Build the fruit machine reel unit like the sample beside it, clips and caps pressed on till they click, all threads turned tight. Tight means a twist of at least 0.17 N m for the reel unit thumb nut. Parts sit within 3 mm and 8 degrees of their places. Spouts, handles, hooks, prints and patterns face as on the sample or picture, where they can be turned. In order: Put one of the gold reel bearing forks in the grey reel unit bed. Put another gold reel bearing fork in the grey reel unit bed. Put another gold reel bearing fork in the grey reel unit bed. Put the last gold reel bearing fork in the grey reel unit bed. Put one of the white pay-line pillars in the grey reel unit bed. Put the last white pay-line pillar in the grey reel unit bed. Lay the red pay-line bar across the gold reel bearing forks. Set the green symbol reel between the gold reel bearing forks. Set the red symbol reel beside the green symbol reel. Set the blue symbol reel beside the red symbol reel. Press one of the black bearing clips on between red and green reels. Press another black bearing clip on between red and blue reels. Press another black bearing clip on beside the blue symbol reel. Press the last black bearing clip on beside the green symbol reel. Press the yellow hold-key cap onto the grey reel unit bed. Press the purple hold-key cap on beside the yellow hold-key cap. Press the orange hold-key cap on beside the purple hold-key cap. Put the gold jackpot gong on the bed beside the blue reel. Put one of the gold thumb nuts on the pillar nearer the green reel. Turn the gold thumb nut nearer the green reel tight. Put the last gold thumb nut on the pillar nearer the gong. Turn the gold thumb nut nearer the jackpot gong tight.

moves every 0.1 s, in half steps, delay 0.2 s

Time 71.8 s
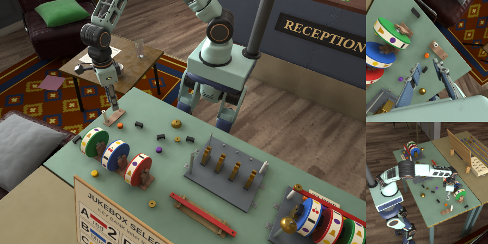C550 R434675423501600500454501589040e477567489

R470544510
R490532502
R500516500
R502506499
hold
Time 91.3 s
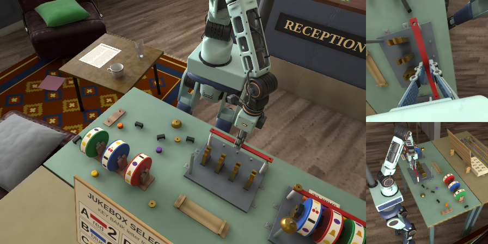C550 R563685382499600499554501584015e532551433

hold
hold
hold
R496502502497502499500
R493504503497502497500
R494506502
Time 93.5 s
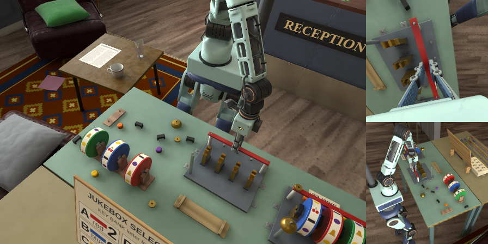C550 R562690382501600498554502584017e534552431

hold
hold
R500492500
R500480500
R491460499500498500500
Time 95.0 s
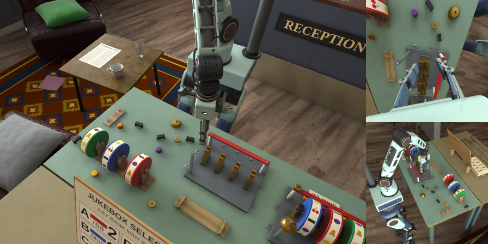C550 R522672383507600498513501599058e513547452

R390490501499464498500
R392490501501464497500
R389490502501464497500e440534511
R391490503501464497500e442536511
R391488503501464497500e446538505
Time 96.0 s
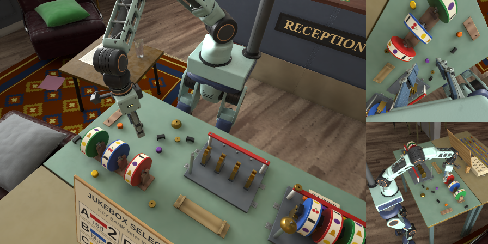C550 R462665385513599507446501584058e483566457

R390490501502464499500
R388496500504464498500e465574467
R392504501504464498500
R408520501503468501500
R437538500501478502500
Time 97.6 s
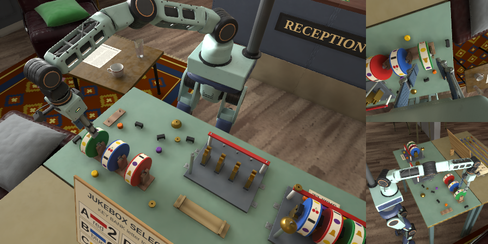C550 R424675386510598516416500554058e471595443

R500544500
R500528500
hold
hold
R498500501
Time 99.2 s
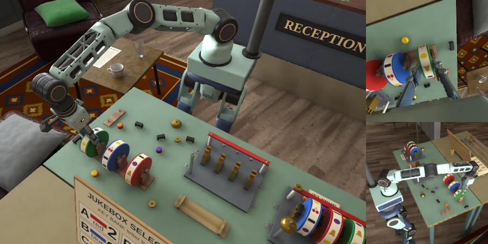C550 R424684385510598516416500554034e470598442

R500426500e507478501
R500406500
R502394499
R514388497
R531396496
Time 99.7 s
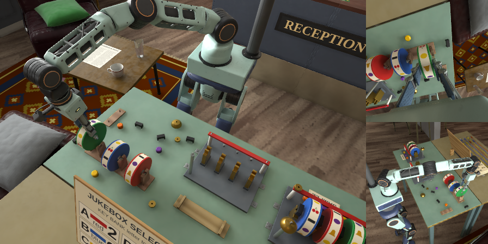C550 R424666385510598516416500554034e473591442

R556418490498500501500
R582440484e526430533
R602466480498500501500e528432536
R608486480496500502500e531438533
R610496479496500502500e532446526
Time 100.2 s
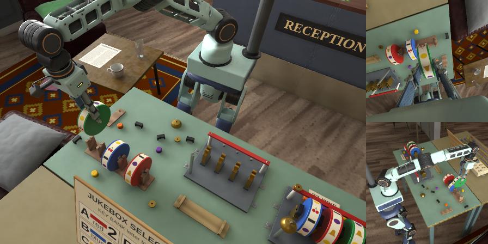C550 R438644382508599515416499554034e480574447

R612496478496500500500
R610498479496500500500
R610500479
R611498476496500502500
R611496476496500502500e536472498
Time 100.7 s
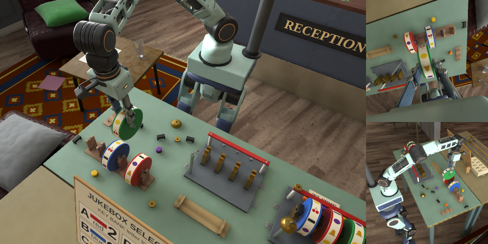C550 R468643377506599511416499554034e490561452

R610496479496500502500e533478497
R610498479496500500500
R609498477496500500500
R609498477496500502500
R609498477496500502500e536488481
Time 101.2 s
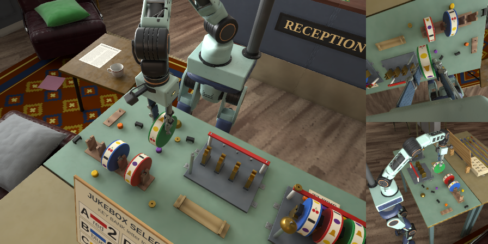C550 R498643370504600507416500554034e500554450

R608498480496500502500e532492478
R608498480496500502500e533494476
R608498478496500502500
R609498477496500502500
R608498478496500502500
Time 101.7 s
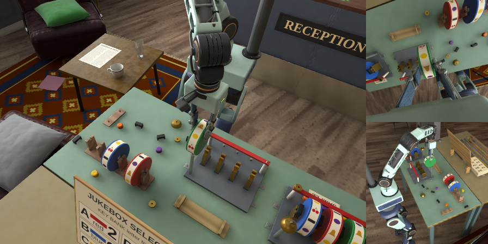C550 R527643364502600504416499554034e511552444

R608502480496500500500
R608512480496500500500e534512460
R596536481496500502500e529520454
R578562484496500502500e524526452
R548586491
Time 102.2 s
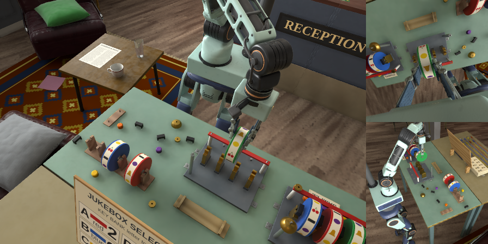C550 R557645358500600501416500554034e521554433

R520598496
R503590501
R498570501
R499544503
R499524503
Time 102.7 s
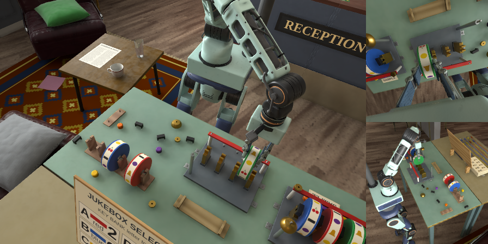C550 R566669356500600499416500554034e523562423

R498510501
hold
hold
hold
hold
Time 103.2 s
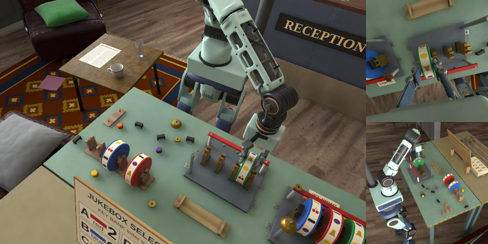C550 R565674356500600499416500554034e523563422

R502500504
R502502506499498498500
R502504504
R500504500
R500506500
R501506502
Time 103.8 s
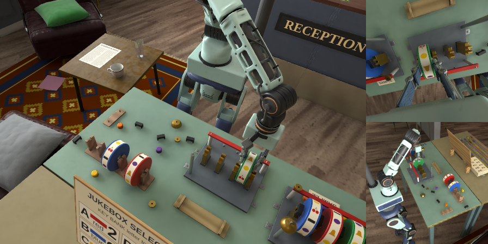C550 R566675357501600499416501554034e523563422

R502508504496500502500e500500500
R503510503493500505500e505494502
R503512503
R502512504498500501500
R501510502
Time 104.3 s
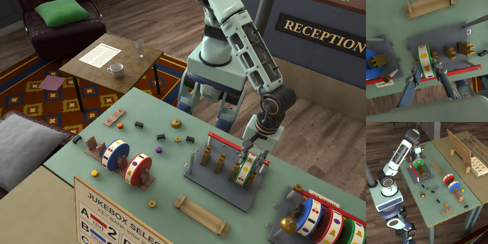C550 R566678358498600496416501554034e524563421

R500506500
R500504500
hold
hold
R500500500500500500514
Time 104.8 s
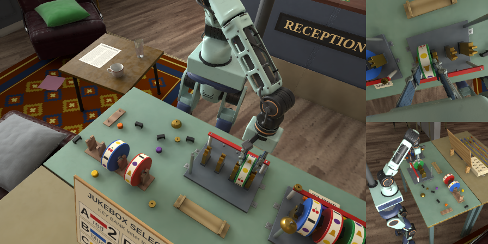C550 R566680358498600495416501554034e524563421

hold
hold
hold
R500494500
R500482500
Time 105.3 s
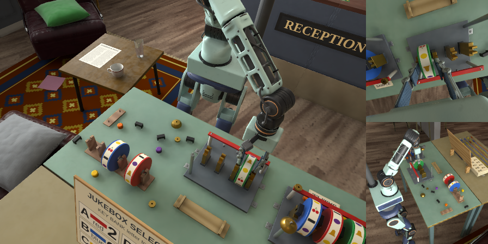C550 R566680358498600495416501554048e524563421

R497458499
R495432498
R471424499502500499510
R437440500504500498500e465484536
R407462499506500498500
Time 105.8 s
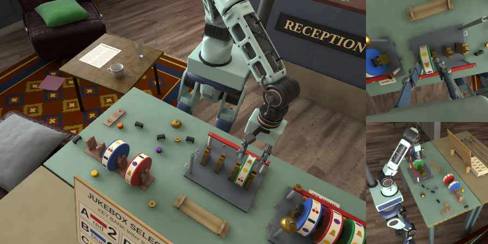C550 R564667358498600496416501554049e523558427

R393482498507500495500
R393496498509500494500
R389500498509500496500
R389502498507500497500e448520510
R390502499506500498500e448524510
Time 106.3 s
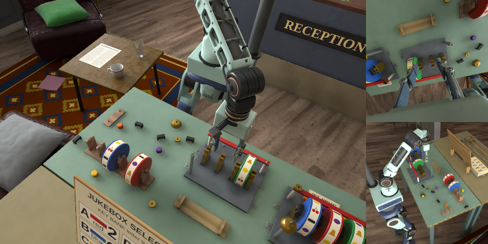C550 R536661357502600502415501553058e510559433

R388502500507500497500
R392500499507500497500
R389500498507500497500
R389502498506500498500
R389502498506500498500e461540494
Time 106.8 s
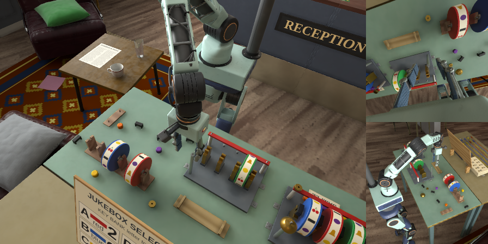C550 R506661357506599508415501553058e497566435

R392502499507500497500e461546490
R393506498507500497500e467550483
R395516497506500498500e474554478
R411530499504500500500e478554479
R442544500504500500500
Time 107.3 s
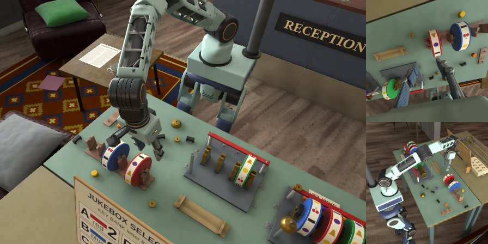C550 R477663357510598514416501554058e487579431

R473544498
R491532499
R498516501
hold
hold
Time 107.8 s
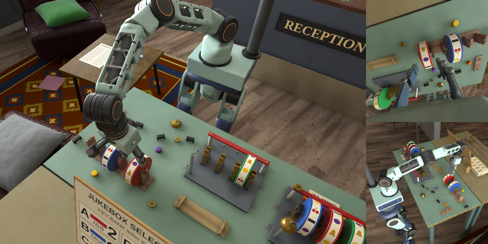C550 R468672357511598516416500554058e485587428

hold
hold
R501512497
R503528497
R502546499
R502552499
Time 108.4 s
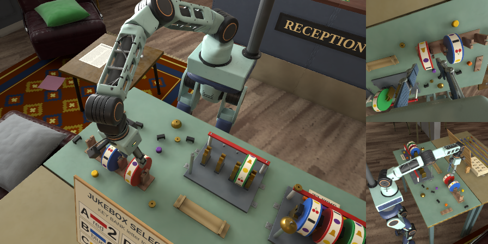C550 R469675356510598516416500554058e485588428

R502544499
R502526499
R500512500
hold
hold
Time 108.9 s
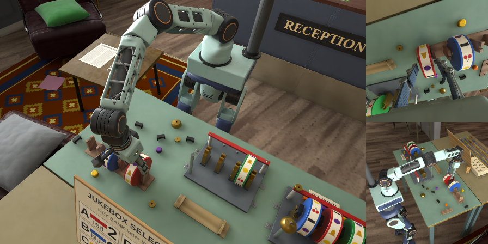C550 R469684356510598516416500554058e484592426

R500498500500500500460
R500498500500500500460
R500500500500500500460
R500500500500500500460
R500500500500500500465
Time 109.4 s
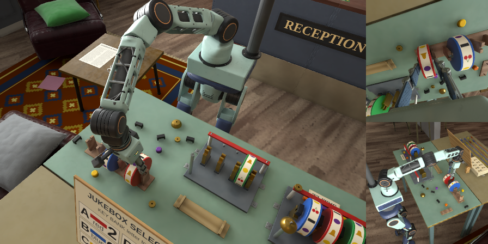C550 R469684356510598516416500554035e484592426

hold
hold
hold
R500490500
R500474500
R500448500
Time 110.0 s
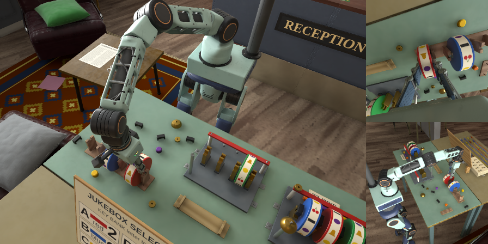C550 R469684356510598516416500554034e484592426

R500424500e506472510
R500404500e509468511
R501394502
R512390502
R529394503498500501500
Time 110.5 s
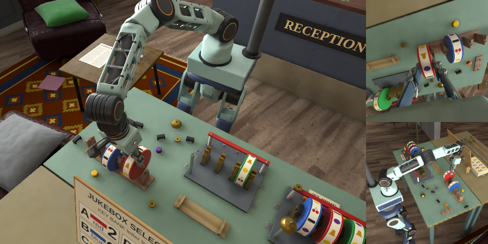C550 R469666356510598516416500554034e486584429

R561418506497500503500
R585440509495500504500
R604466512494500502500e528440536
R609484514494500502500e527448534
R609496512494500502500
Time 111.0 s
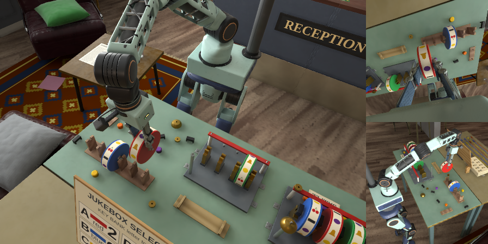C550 R484644358507599512416500554034e494567436

R612498511494500502500
R612498511494500502500
R611496513494500502500
R609496514494500502500e538470513
R611498513494500502500
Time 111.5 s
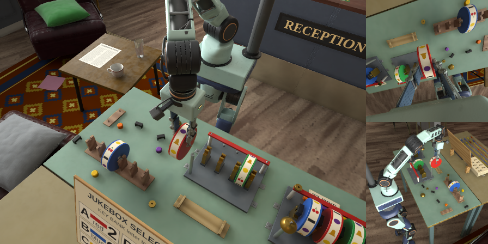C550 R514643361504600507415500553034e506555442

R610502511494500502500
R608510510494500502500
R597534510494500502500
R582562510496500500500
R550586506497498499500e504520466
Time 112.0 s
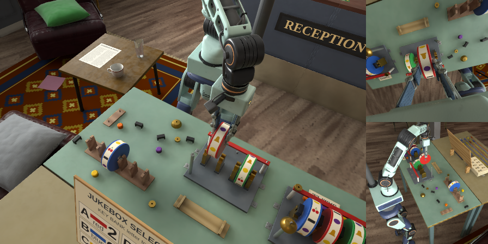C550 R543645364500600501416500554034e517550442

R520598503e490530459
R504588500e489530461
R500568500e492524471
R499546503e494516481
R499524503e498508490
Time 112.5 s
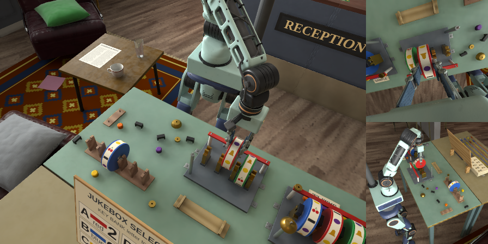C550 R553668365500600500415501553034e517556432

R498508501e498502496
Re499500498
hold
hold
hold
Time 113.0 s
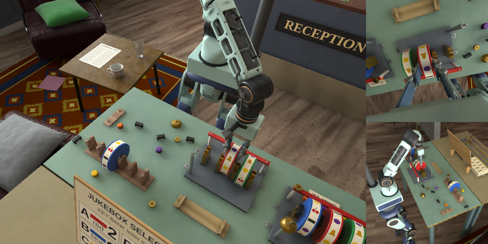C550 R553673365500600499415501553034e516557431

R501502502498502501500
R501506502499502503500
R501506502
R500506500
R500506500
R501506502
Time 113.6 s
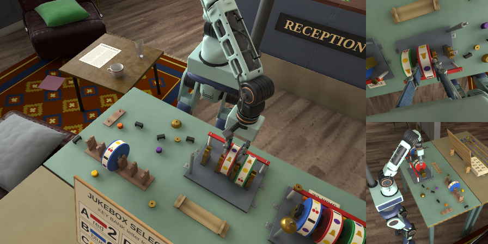C550 R553675365499600499416500554034e517557430

R502508504496500502500
R502510506493500503500
R502512506
R503512501
R500510500501500502500
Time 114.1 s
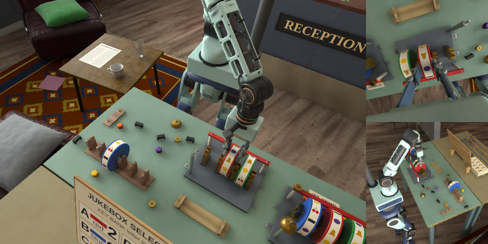C550 R553678366498600495416501554034e519557430

R500508500
hold
R499500498
hold
hold
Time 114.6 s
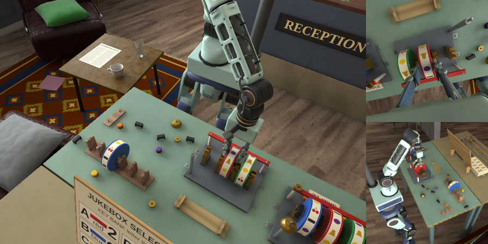C550 R553680366497600496416500554034e519557429

hold
R500502500500500500510
R500502500500500500507
hold
hold
R501492502
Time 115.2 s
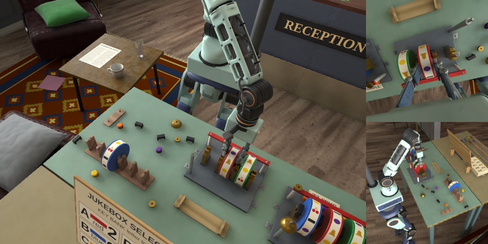C550 R553680366497600496416500554041e519558429

R500480500
R498460501
R496434500e495476536
R475426502502500499517e486476545
R439438503504500498500e474482543
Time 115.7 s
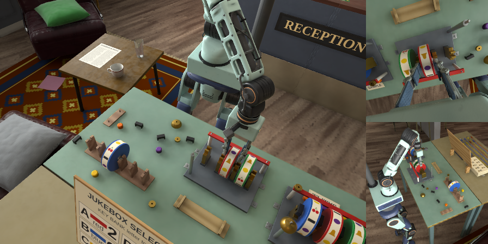C550 R553674366497600496416500554041e519554434

R410460502505500496500e462492539
R396480503507500495500e454502530
R394494504507500495500e453510521
R392500505507500497500e453514517
R390502506506500498500e454518514
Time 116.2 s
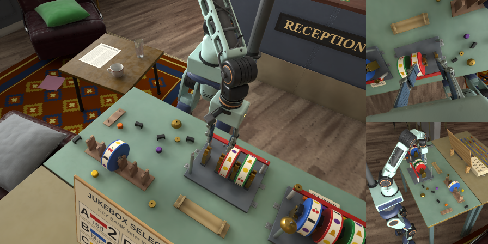C550 R533661367500600499416501554058e509552443

R392500505506500498500e455520512
R392500505506500498500e456524509
R390500506506500498500e457528505
R392502505507500497500
R392502505507502497500
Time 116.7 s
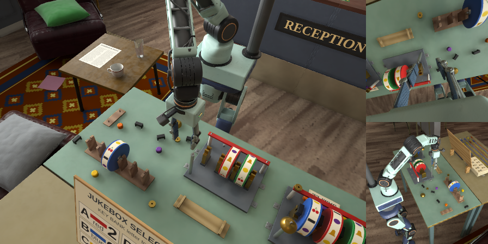C550 R504661368504600504415501553058e496559446

R392502505506502498500
R392500505506500498500
R392500505506500498500e461546490
R394502504506500498500e462550487
R396508505506500498500e466554479
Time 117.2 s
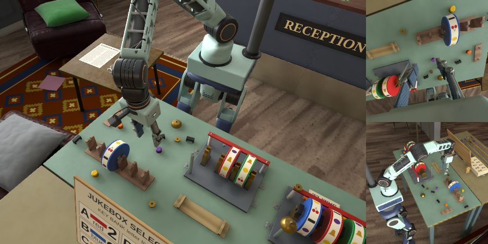C550 R474661370508599510416501554058e486569445

R396516503506500500500e471562471
R413532503504500500500
R447544502502500499500
R473542502
R491530499501500502500
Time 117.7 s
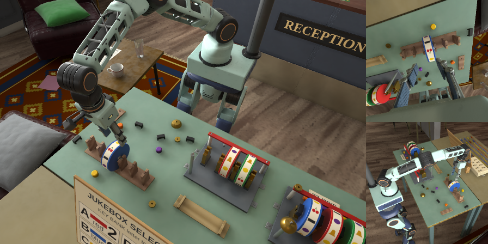C550 R448666372511598515416501554058e478585439

R499516498
hold
hold
hold
R499506498
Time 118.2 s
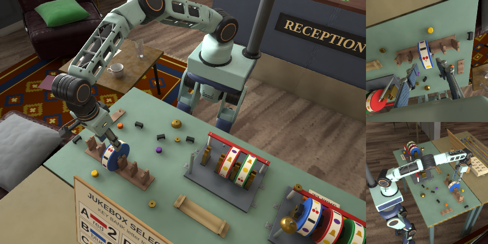C550 R446672372510598516416500554058e477587438

R501518497501498502500
R500534496
R500544496
R499546498
R500536500
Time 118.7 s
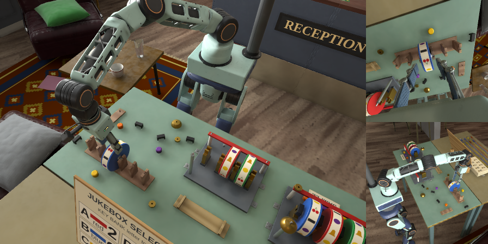C550 R446678371509598516415499553058e477590436

R501526502
R500518500
hold
hold
R500498500500500500460
